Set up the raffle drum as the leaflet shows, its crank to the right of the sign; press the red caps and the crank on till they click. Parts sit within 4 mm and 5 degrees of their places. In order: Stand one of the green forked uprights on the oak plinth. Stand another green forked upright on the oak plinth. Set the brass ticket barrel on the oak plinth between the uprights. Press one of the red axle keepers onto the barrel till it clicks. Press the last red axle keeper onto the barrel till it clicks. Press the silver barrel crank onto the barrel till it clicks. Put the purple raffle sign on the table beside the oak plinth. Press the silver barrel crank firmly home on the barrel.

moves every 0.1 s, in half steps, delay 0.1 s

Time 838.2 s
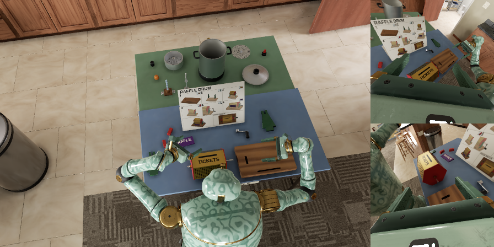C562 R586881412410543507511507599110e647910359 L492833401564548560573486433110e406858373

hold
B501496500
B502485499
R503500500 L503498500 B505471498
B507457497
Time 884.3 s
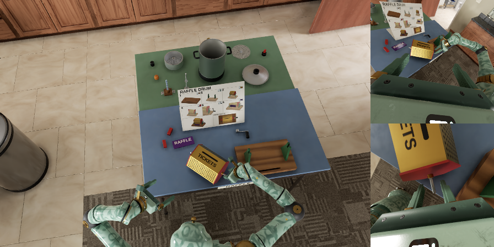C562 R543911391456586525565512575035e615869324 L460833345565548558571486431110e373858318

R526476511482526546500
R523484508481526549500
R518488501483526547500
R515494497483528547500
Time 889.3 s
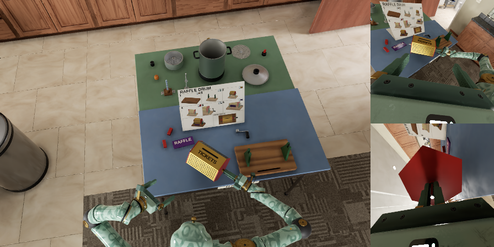C562 R536910394420500560499600500010e621882309 L460833345565548558571486431110e373858318

hold
R496486495505494506500
R495480494505490506500
R495474494505488506500
R495472494504486505500
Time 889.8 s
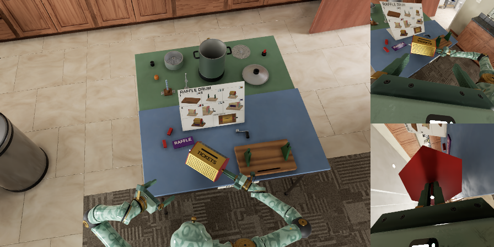C562 R536908393416500554499600499010e621880309 L460833345565548558571486431110e373858318

R493466490505482506500
R492462489505478506500
R488454487505474506500
R487448485505470506500
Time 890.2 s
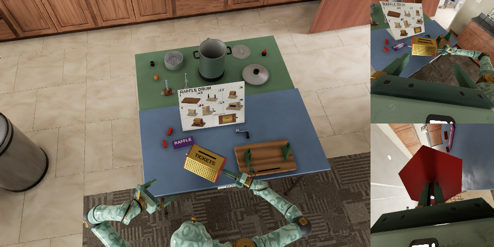C562 R534903391409500542500600499010e621878312 L460833345565548558571486431110e373858318

R487444482505466506500
R487442482503466508500
R487442482503466508500
R486442481502466509500
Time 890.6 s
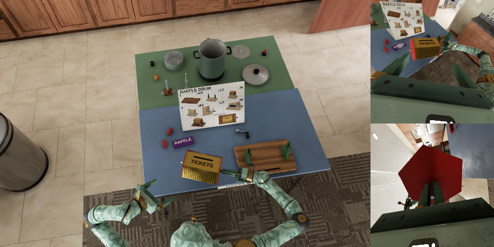C562 R531892387401501513501600500010e618875317 L460833345565548558571486431110e373858318

R489442481500466507500
R489442481500466507500e477486539
R489444481502468509500e477486537
R490446483502470509500e476490535
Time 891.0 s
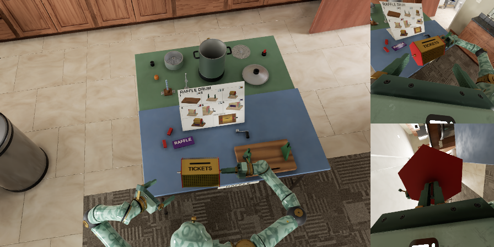C562 R529883383401502489503600500010e614872325 L460833345565548558571486431110e373858318

R491450484502472509500e477492532
R492454486500474510500
R493458488497478510500
R494462489499480508500
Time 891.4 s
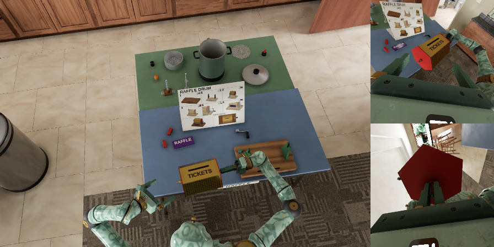C562 R528874380406503466503600500010e608869332 L460833345565548558571486431110e373858318

R494466489499484508500
R496470491499486508500
R497472492497488510500
R497476492497490510500
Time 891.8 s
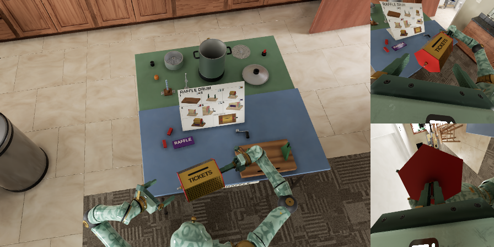C562 R527869378410503456503600501010e604868336 L460833345565548558571486431110e373858318

R496484495498494507500
hold
hold
R500494497496500511500
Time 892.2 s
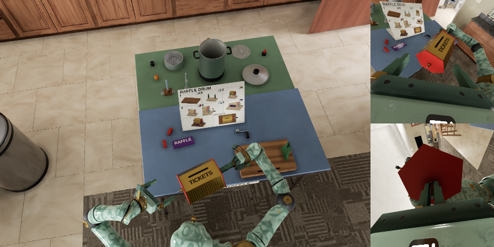C562 R527867378412503453502600501010e603867337 L460833345565548558571486431110e373858318

hold
hold
R500494497496500508500
hold
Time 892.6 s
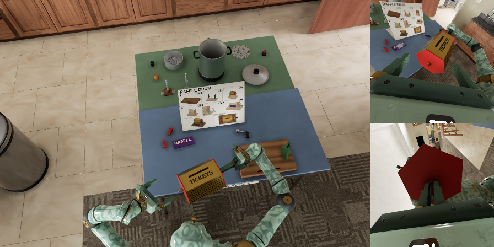C562 R527867378412500453500600500010e603868337 L460833345565548558571486431110e373858318

hold
B502499499
B503497498
B505496496
